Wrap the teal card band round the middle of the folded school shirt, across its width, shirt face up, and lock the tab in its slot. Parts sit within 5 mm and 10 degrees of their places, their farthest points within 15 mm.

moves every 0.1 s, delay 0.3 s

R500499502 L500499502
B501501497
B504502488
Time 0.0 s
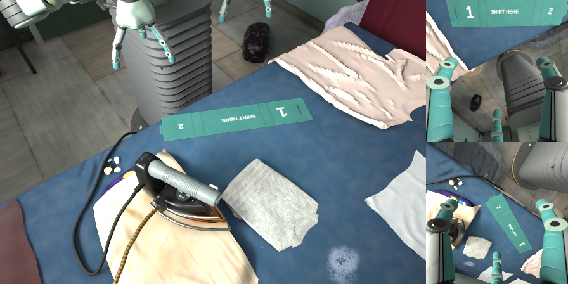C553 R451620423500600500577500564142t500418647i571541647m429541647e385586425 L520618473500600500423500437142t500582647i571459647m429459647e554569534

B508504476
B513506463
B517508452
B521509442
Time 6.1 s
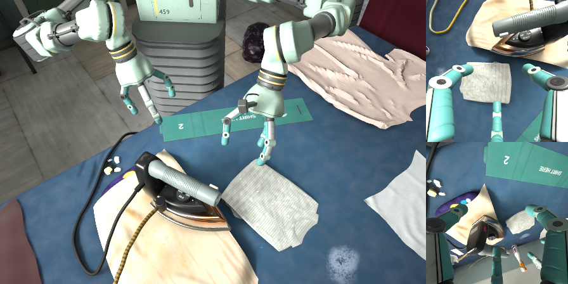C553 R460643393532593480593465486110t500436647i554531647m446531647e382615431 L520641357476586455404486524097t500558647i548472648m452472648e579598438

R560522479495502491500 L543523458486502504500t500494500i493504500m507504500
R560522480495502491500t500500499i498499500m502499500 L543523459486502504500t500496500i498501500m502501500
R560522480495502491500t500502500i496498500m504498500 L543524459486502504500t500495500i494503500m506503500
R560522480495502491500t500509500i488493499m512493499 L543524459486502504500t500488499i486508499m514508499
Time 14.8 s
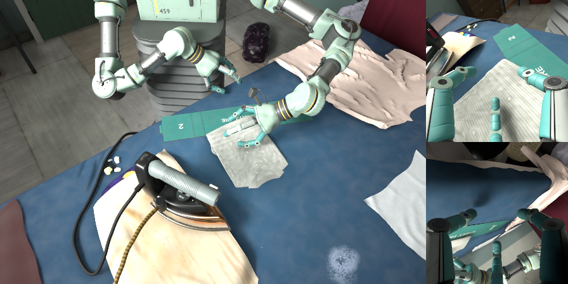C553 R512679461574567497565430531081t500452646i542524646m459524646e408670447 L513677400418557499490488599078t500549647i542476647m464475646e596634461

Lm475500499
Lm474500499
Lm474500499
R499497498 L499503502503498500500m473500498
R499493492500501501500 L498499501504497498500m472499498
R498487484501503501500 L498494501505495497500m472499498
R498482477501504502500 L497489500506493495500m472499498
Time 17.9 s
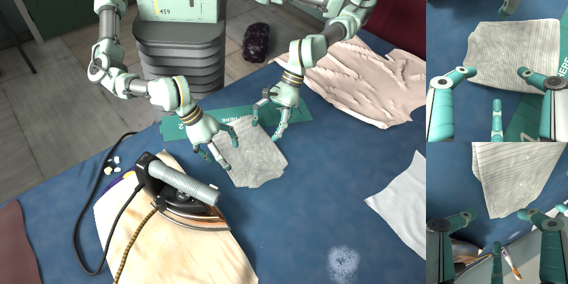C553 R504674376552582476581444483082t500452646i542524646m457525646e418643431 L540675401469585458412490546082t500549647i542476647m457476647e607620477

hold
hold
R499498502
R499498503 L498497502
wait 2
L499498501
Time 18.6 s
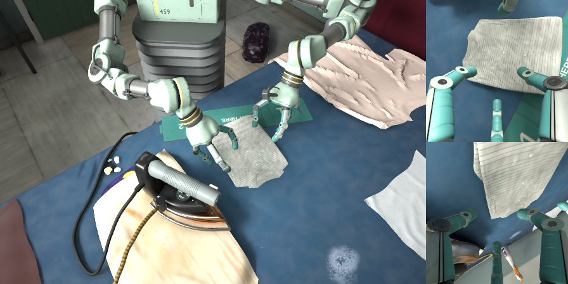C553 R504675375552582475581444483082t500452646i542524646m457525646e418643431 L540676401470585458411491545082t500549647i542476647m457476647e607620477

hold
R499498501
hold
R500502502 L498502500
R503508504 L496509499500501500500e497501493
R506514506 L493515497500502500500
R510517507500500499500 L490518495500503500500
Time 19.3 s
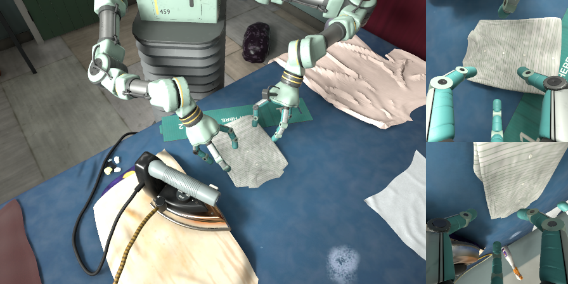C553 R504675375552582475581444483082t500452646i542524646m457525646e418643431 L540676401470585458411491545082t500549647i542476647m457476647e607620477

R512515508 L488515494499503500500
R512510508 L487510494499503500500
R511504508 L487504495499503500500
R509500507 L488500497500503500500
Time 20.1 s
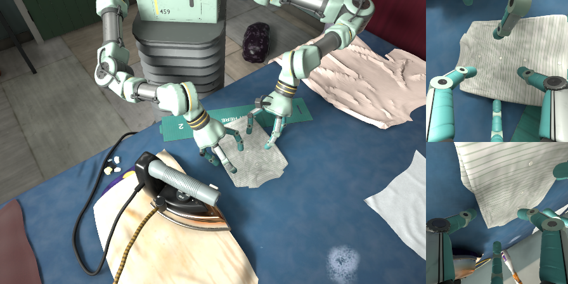C553 R508681378552581475580443483083t500450646i542524646m457525646e421647433 L536682399468585459413491549083t500549647i542476647m456474647e604622472

R502485504t500506500 L496485500m509507500
Lm511507500
R501493503t500507500 Lm512508500
Rt500507500 Lm513508500
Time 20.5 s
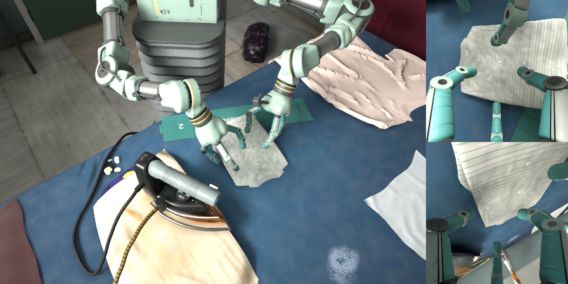C553 R510679378552582475581443483085t500447646i542524646m457525646e422646432 L534680398467586460414491550086t500549647i542476647m451471646e604622470

Rt500507500 Lm513509500
Rt500507500 Lm513509499
Rt500507500
Lm512508499
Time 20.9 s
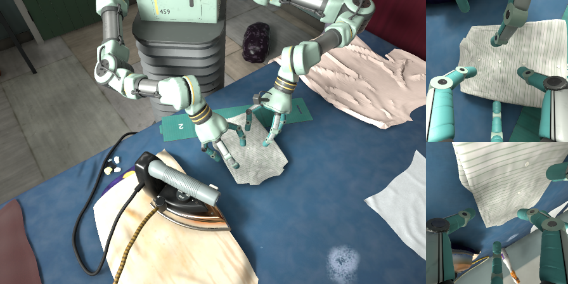C553 R510677378552582476581443483084t500449647i542524646m457525647e422644432 L534678398467586460414491550085t500549647i542476647m454473647e604621470

Rt500507499
Lm511508499
hold
hold
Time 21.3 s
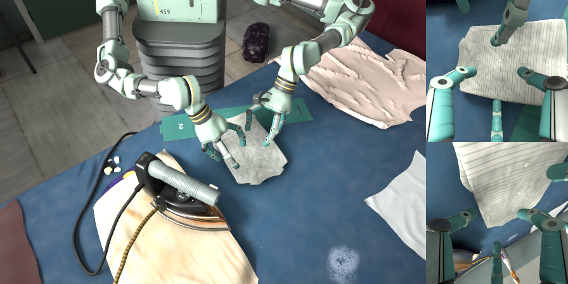C553 R510677378552582476581443483082t500451647i542524646m457525647e422644432 L534678398467586460414491550082t500549647i542476647m457475646e604621470

Rt500505500 Lm509506499
R501498506501498500500 L497497502m508505499
R500498511501494500500t500504500 L496497506
R498498519501489500500 L495497511m507504499
R496498527500485500500t500503500 L494498516m506504499
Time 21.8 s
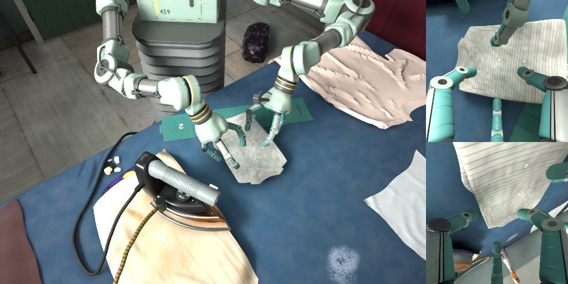C553 R510677378552582476581443483081t500453646i542524646m457525647e422644432 L534678398467586460414491550080t500549647i542476647m460477646e604621470

R493498535500482499500 L494498521500502500500m505503500
R491498542500481499500 L493498526500503500500
R489498547501481499500t500503499 L492498530500506500500m504502500
R488498550501484499500 L491498534500510500500m503502500
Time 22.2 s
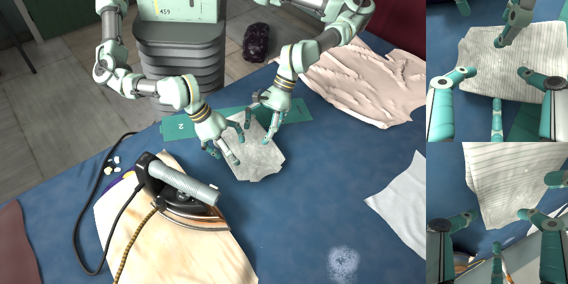C553 R509677382553582480582444489081t500453647i542524646m457525646e420644432 L534678400467585460414491550079t500549647i542476647m461478646e605621471

R488499551501487499500t500502500 L490499537500514500500
R488500550500490499500 L490499538500518500500m502502500
R488500548500492500500t500501500 L490500537500521500500m502501500
R488501545500494500500 L491500536500523500500m501501500
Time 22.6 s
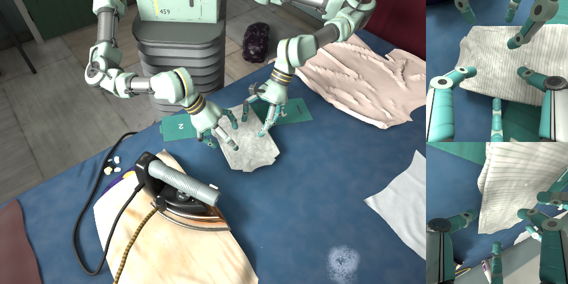C553 R507676395557582491582444504081t500453646i542524646m457525647e413647432 L532677408466586461417491554079t500549647i542476647m461477647e606620475

R489502542501495500500 L491502535500524501500
R490504540501496500500 L493503533500524501500m501501500
R491505536500496500500 L493505530500523501500m501500500
R492505530 L495506525500520501500m500500499
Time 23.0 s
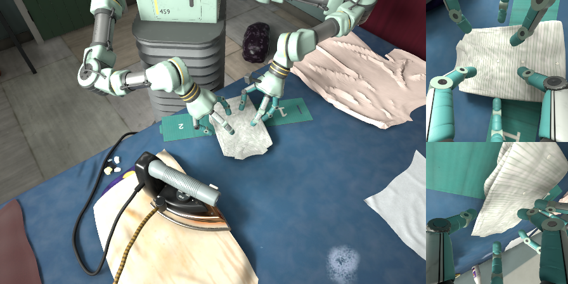C553 R504677407557582495582443512082t500452647i542524646m457525647e407650434 L529678418460586468427491567079t500549647i542476647m460477647e608619480

R493506523500498499500 L496506520500515500500
R495506516t500501500 L497506513500510500500
R497506510 L498505508500506500500m501500500
R498504505500499500500
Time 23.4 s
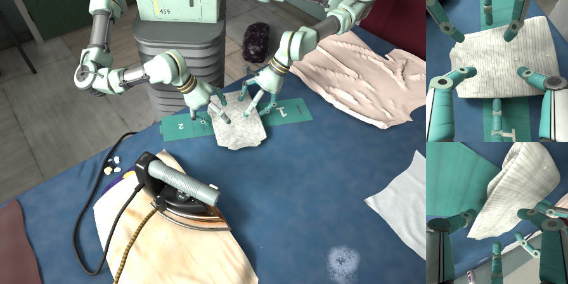C553 R501678419557582498581444515082t500452646i542524646m457525647e402654436 L527679427453585478445491583080t500549647i542476647m459477647e609618484

Lm500500501
L499500502m500500501
hold
Rt500500501 Lm501500500
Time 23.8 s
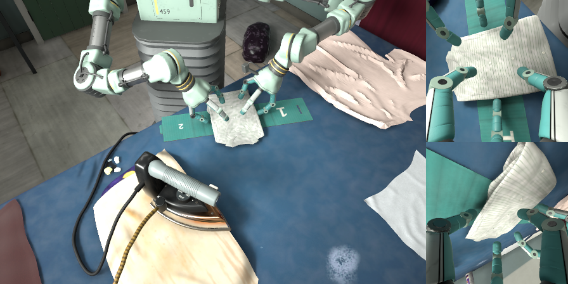C553 R500681423558581499581443516081t500452646i542524646m457525647e401656438 L526681432450585484455491589081t500549647i542476647m458476646e609618484

hold
R498498501 L500498501
R494498500 L504498502
R489497499t500500499 L509497502
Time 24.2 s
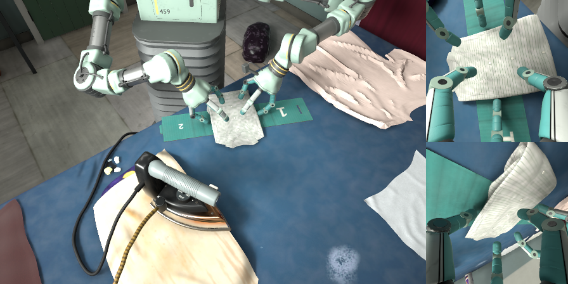C553 R499681423558582499581443516082t500452647i542524646m457525647e401656438 L526682432450585484456491589082t500549647i542476647m457476647e609618484

R484494498 L515494503
R480488498i499500500m501499500 L519488504
R478481498500500501500 L521481505500500499500
R476478497500500503500t500501500i498499500m502499500 L524477505501499498500t500498500i498501500m502501500
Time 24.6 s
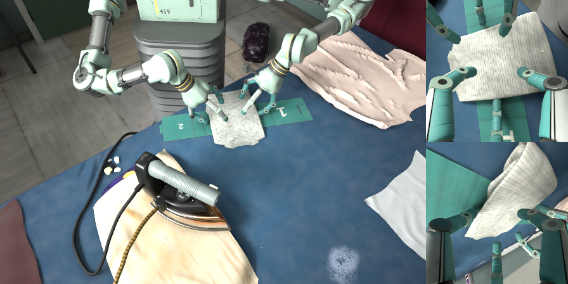C553 R498681423558582499581443516082t500452647i542524646m457525647e400656438 L527682432450585484455491589081t500549647i542476647m458476647e610618485

R474481497500500506500t500508499i491494499m509495499 L526480505503498495500t500492500i490506499m510506499
R472487496501500509500t500505500i496498500m504498500 L529487504504497493500t500495500i496502500m504502500
R471495496501500511500t500508499i490494499m510494499 L530494504505496491500t500492499i491505499m509505499
R471500496501499512500t500501498i500500498m501500498 L531500504506496490500t500499498i500500498m499500498
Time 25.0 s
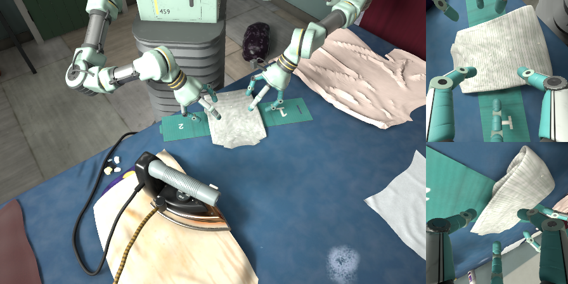C553 R493678422557582499581443516081t500451646i542524646m458524647e395653437 L533678433451585484455491589081t500549647i542476647m458476647e611614492

R470504496500499513500t500504499i495497499m505497499 L532503504506495490500t500495499i494503498m505503498
R470506496500499514500t500499498i503501498m497501498 L533505504506495489500t500502498i503499498m497498498
R470507496500500514500t500502499i498499499m502499499 L533507505506495489500t500499500i499501500m501500500
R469508496500500514500t500509498i490494497m510494497 L533507505506495489500t500493498i491505497m509505497
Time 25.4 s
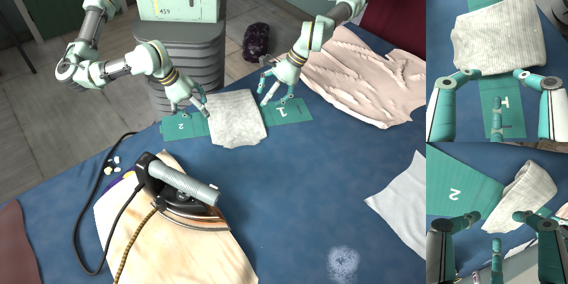C553 R484674421549587500586452516062t500460645i533519645m467519645e391646435 L543675434458590487452490587063t500540646i534480646m466481646e612612496

R469508496500500514500t500502496i498499494m502499494 L534507505505495489500t500498496i498501494m502501494
R468508496500499514500t500501495 L534507505505495488500t500499495
R468508496501499514500t500499495i503502495m497502495 L534507505505495488500t500501495i503499495m498499495
R468508496501499514500t500502495i499500494m501500494 L534507505505495488500t500498495i499501495m501501495
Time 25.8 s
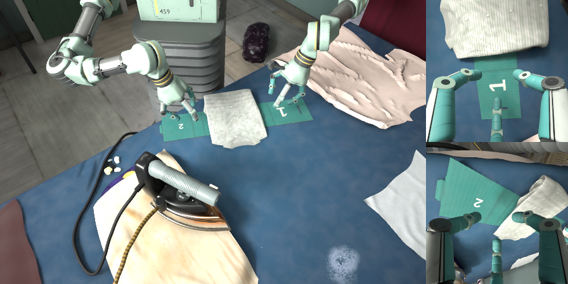C553 R475677419536593500592464517057t500463643i531518643m469518644e388640434 L553677435469594491446490584058t500538644i532482644m468481644e612611497

R468508496501500514500i497498495m503498495 L535507505505495488500i497502494m503502494
R469509496500500514500i496498497m504498497 L533509505505495489500t500498497i496502496m503502496
R473512497500500512500t500501498 L529512505504496491500t500498497m502501498
R479515498500499509500t500503497i499499499m501499499 L522515505503496493500t500497497
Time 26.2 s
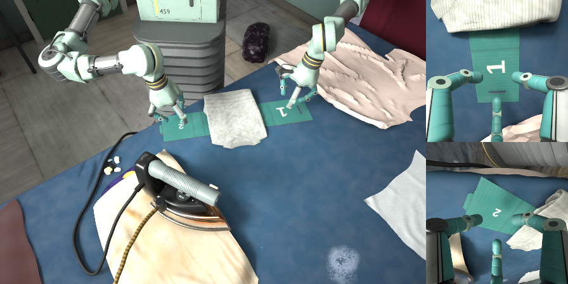C553 R465680418522598501596478517053t500465637i530517636m470517636e385635433 L564680436480598494441493580054t500536638i530483637m470483637e612610499

R487518499t500504498i499499499m501499499 L514518504t500496498
R493518500500500503500t500503500i494497497m506497497 L508517503t500498501i495503498m505503498
R497513501t500498502i500501500m499500500 L503512502500500498500t500501501i499500500m501500500
Rt500499500i499500500m501500500 L501506501500500499500t500500499i498501499m502501499
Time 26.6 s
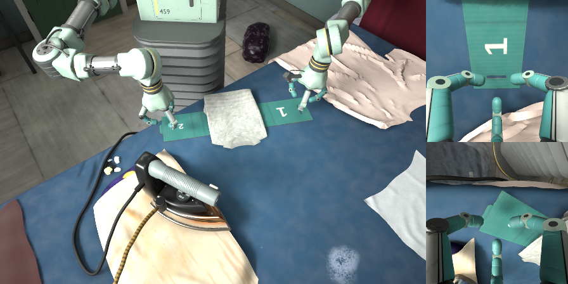C553 R457684416509600501598490517047t500467634i526515633m474515633e383631433 L574684438490599498437495577047t500533634i526485633m473484633e612610499

Rt500501499i503501501m497501501 Li502499501m498499501
L499499501t500498499
Lt500499500
hold
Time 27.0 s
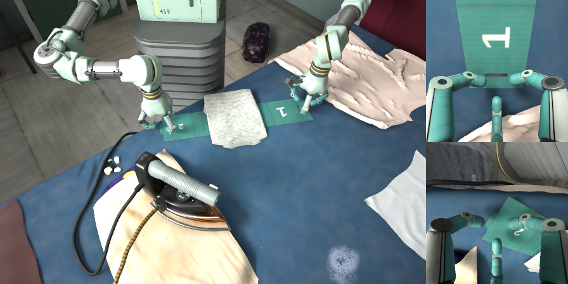C553 R455688416507600501598493517043t500468634i524515632m475514632e383633433 L576688438493600499436496576043t500532634i524486632m475485632e612611499

R500501501 L498501501
R501505501 L497505500
R502509502 L495510500
R503511502 L495511499
R504510502 L495510500
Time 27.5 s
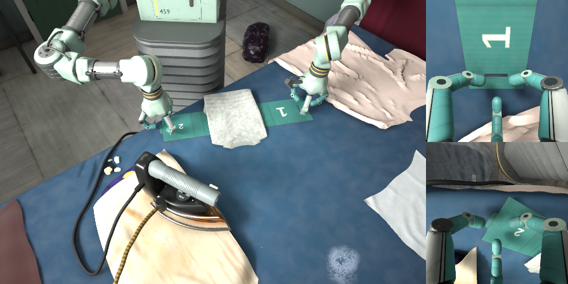C553 R455689416507600501598493517044t500470633i526515632m474515632e383633433 L576689438493600499436496576044t500530633i526485633m474485633e612611499

R506507502 L495506500
R507503503 L494503500500500499500
R507500503 L493501500500500498500
R506500503 L493502500500500497500
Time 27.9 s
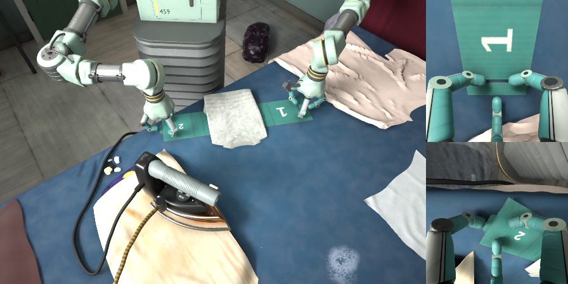C553 R456692416507600501598493517044t500470633i526515632m474515632e384635433 L575692438493600499436496576044t500530633i526485633m474485633e612612497

R505500502500500501500 L495503500501500497500
L496503501501500497500i501499500
R503500502499500504500t500503499 Lm502501500
R502500501499500505500t500504499 Li502499501m503501501
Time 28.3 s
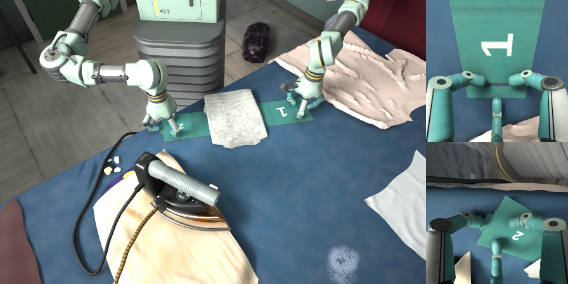C553 R458692417506600501598493517046t500467633i526515632m474515632e386636433 L573692437495600499435498576045t500530632i525485632m472484632e612613496

R502499501499500507500t500505499 Lt500501501m503502501
R502499501499499507500t500506498 Li503500502
R502499502499499506500t500504499i498499500m502499500 Lm504502501
R502498502499499505500t500506498i495498498m505498498 Lt500502501
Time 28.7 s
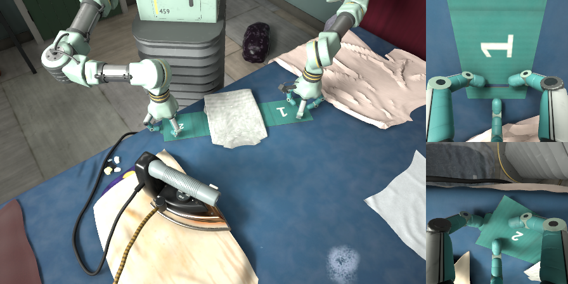C553 R458692417502600500599498517046t500466633i526515632m474515632e388635432 L573693437498600500435499576045t500529632i525485632m472483632e612614494

R502498502499500505500t500508497i492496497m508496497 Li503500502m504503500
R502498501499500505500 Lm505503500
R502498501499500504500t500504498i504502502m496502502 Li504499502
R502498501499500503500t500504498
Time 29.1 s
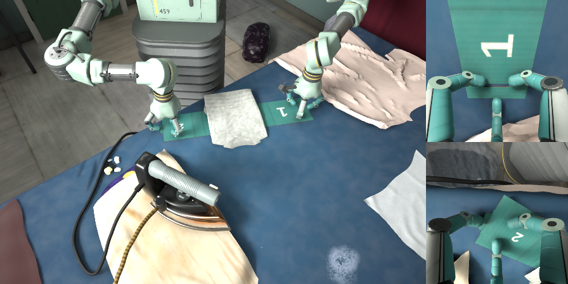C553 R458692417496600499598504518042t500466634i523513631m477513631e391633430 L573693437498600499435499576045t500530632i525485632m472484633e612614494

R503497501t500505498 Lt500502502
Rt500506497i504502501m496502501 L497503501i504499503m506503500
R503497501i503502501m497502501
R504497502500500498500t500507496i503502501m497502501
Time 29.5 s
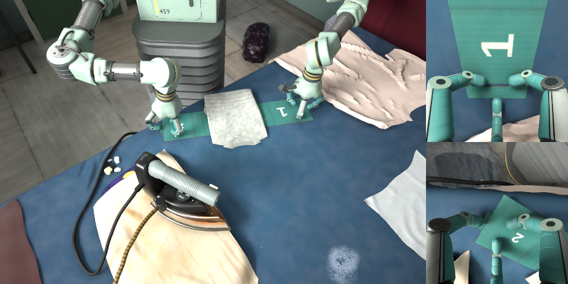C553 R458692417492600498598508517043t500466634i524514632m476513632e394631429 L573693437498600499435499576045t500530632i526485632m472484633e612614494

R505496502501500496500t500508496 Lm506503499
R506497502501499494500i500500501m500500501 Li504498503
R507498502501499493500t500510496i499500500m501500500 Lm507503499
R507500502501499493500
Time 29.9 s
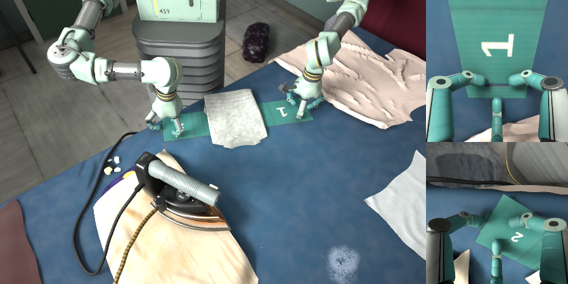C553 R459692417492600498598509517048t500466634i527515633m473515633e395630429 L573692437498600499435499576045t500530633i526485632m472484633e612614494

R506503502
R504503501t500498502 Lm507503498
Rt500495503
R502502501
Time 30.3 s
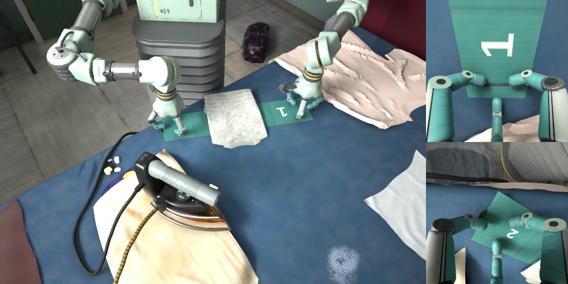C553 R461691417497600499598503518043t500474630i527516633m473516633e393632430 L573692437498600499435499576045t500530633i526486632m473484633e612614494

Rt500497501i500499500 Li504497503m507504498
R499499501
R496496500
R492494500500500499500 L497503501500501501500t500501501m508504497
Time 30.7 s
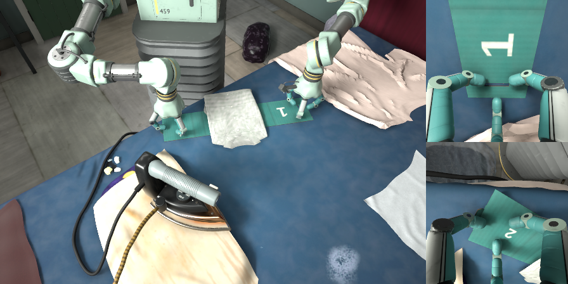C553 R462692418499600500598501518044t500471633i526515633m474515633e393634430 L573692437498600499435499576045t500530633i526486632m473484633e612614494

R489494499 L498502501500501502500
R488496499500500497500 L499501501500501503500i504496502
R488498498501500496500 L500500501500501504500
R490500499501500495500 L500500501500500504500t500502502i503497502m506503498
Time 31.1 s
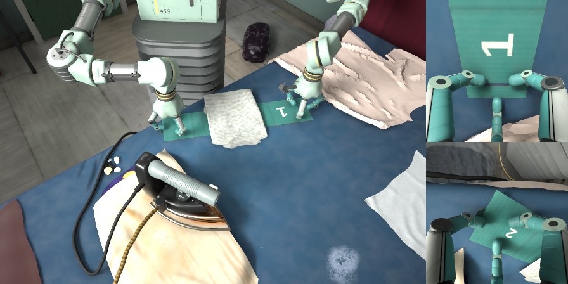C553 R461692417500600500598500518045t500470633i526515633m474516633e393633430 L573692437497600499435499576045t500530633i526486632m473485633e612614494

Lt500499500i496502499
Lt500496498i492504497m505503497
Li491505496m506504497
Lt500495498i492504497m506504497
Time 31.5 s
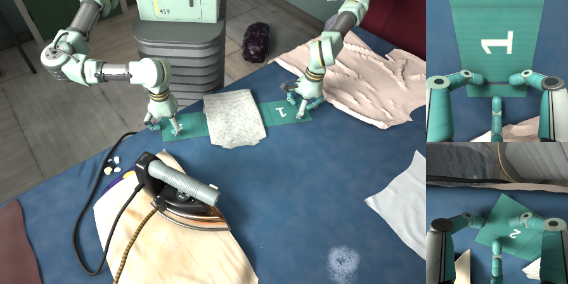C553 R458691417504600501598496518045t500470633i526515633m474516633e388634432 L573692437494600499436497577045t500531633i528484633m476486632e612613495

Li496502500m503502500
Lt500499500i500500501m500500501
Lt500504502i507496503m493496503
Li508496502m492496502
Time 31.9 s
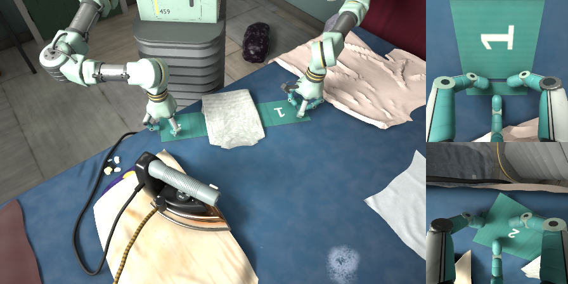C553 R458691417505600501598495518045t500470633i526515633m474516633e386635432 L574693437493600499435496576032t500527631i520489630m480489630e612613496

Lt500504501
Lt500503501i503498501m495497501
R497498500500500499500 L499498501
R493497500500500498500 L499495501m497498502
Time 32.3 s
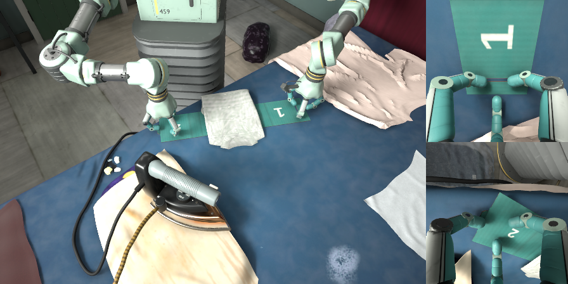C553 R458691417505600501598495518045t500470633i526515633m474516633e386635432 L573693437493600499436496576038t500528632i523487632m477487632e612613496

R489497499 L498494501
R486498499 L497495501
R488501499 L496498501t500499500m501500500
R493504500 L496501500
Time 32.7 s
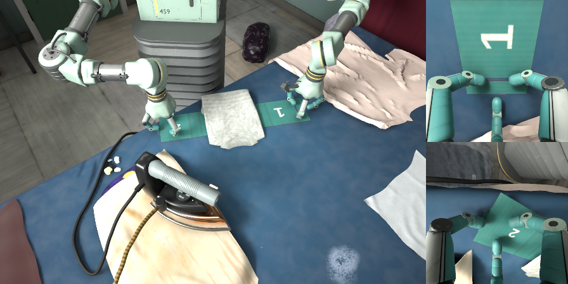C553 R457691416506600501598494518045t500470633i526515633m474516633e386635433 L573692437493600499436496576046t500531633i526485632m473484633e612613496

R499506501 L495503500m502501499
R504504502 L495503500
R506502502 L495501500500500499500
R507500502 L495501500500500498500
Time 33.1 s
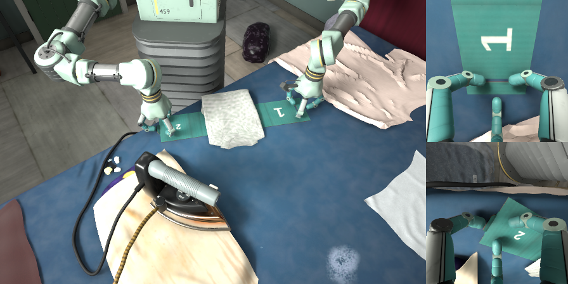C553 R454692416507600501598493518045t500470633i526515633m474516633e382635434 L573692437493600499436496576045t500530633i526485633m473484633e612613496

R506500502i500501500 L495501500500500497500
R505500502500500500500 L496502500500500496500
Rt500502500 Lt500501500m500500501
R503501502t500504500
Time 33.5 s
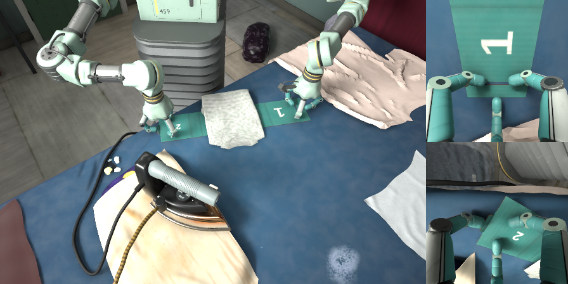C553 R455692416506600501598494517046t500468633i526515633m474516633e384636434 L571692437494600499435497576044t500530633i526485632m474485632e612613495

Li502501501
Rt500505499
Rt500506499
Lt500501501
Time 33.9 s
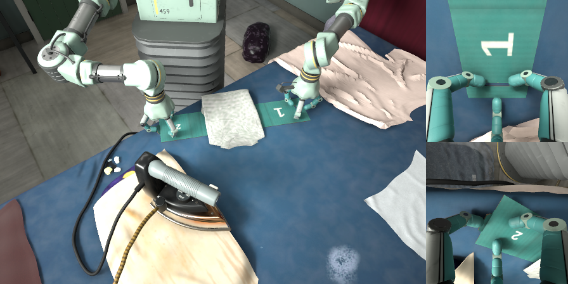C553 R456692416506600501598494517047t500467633i526515633m474516633e385636433 L571693437497600499435499576044t500530632i525485632m473485632e612614493

Rt500507499 Li503500502
R503500502500500501500
R503500502499500503500t500508499
R503499502499500505500
R503499502499499507500t500508499
R504499502499499507500t500508498 Lt500502501i504500502m502501500
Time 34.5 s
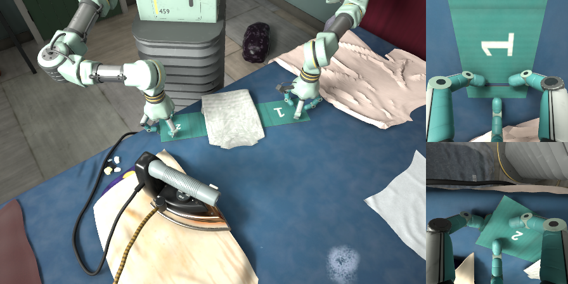C553 R456692416506600501598494517047t500467633i526515633m474516633e385635433 L571693437497600499435499576044t500530632i525485632m473485633e611614493

R504500502499499506500t500508498 Lt500502502
R504500502499500505500
R501500501499500505500t500504499 Li504499503
R500499501499500504500t500503499
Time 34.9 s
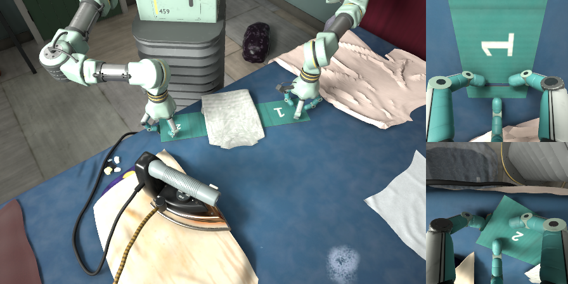C553 R456692416500600500599500517046t500469633i526515633m474516633e388633431 L571693437497600499435499576044t500530632i525485632m473485633e611614493

R500499501499500504500t500502499
R501499501t500501499m500499500 Li504498502m503500500
R502499501500500503500t500500499
Rt500499499
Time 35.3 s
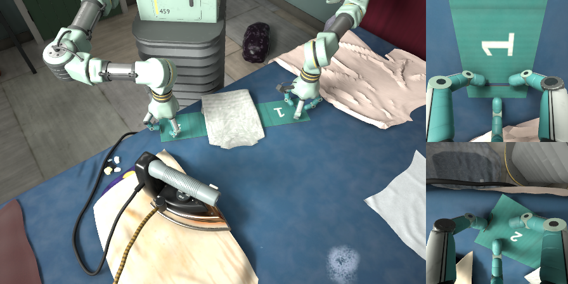C553 R457692416494600499598506518042t500474632i526515632m474515632e391631430 L571692437497600499435499576044t500530632i526486632m473485633e612614493

R501499501500500501500t500499500i500500501
hold
Rt500499500m500501501 Li504498503
hold
